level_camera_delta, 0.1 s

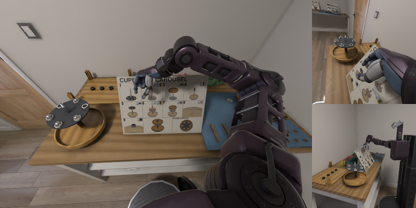R -60 257 294, -34 88 -34, -75 -4 66, 15, tips 13 20 105, 13 58 106, 6 36 62, -8 34 56, -18 33 50. Base. Head -26 47. Camera 525, 0 73 68, 100 0 0

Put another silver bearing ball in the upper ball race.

R560504505492514502500t500500500i500500500m500500500l500500500 B500500500
